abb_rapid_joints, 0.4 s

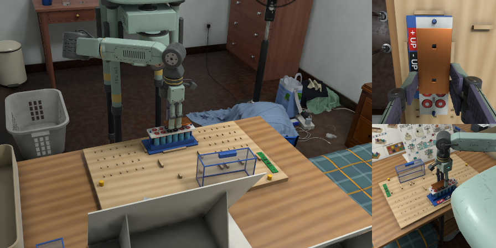R joints 72 107 -74 127 -67 92 -35, 584 -27 128, 0 0 -100, 100 5 0, 43. Torso joints 595. Base. Camera 1686 -408 833, -79 31 -53, 34 94 4
MoveAbsJ [71.8,107.0,-74.3,126.8,-67.0,91.9,-35.2], vmax, fine, tool0;
g_MoveTo 43.4;
Set_torso [595.1];
Set_base [0.0,0.0,0.0];

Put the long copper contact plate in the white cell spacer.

MoveAbsJ [71.8,106.5,-75.5,127.4,-68.1,91.1,-34.5], vmax, fine, tool0;
g_MoveTo 35.4;
Set_base [-0.1,0.0,0.0];
